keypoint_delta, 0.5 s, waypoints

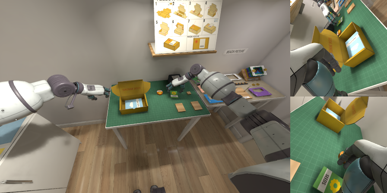R 267 625 612, 1 100 9, -100 1 7, 84, tips 21 6 153, 30 110 154, 6 110 154. L -312 514 448, -16 91 39, -91 1 -40, 54, tips 21 -21 153, 30 -95 155, 6 -95 155. Base. Head -9 49. Camera 687, 0 75 66, 100 0 0

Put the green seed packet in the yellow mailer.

R502540501492500501510500499t500505500i500496500m500498500 L500500500496501499504501502t500500500i500500500m500501500 B500500500 E500500
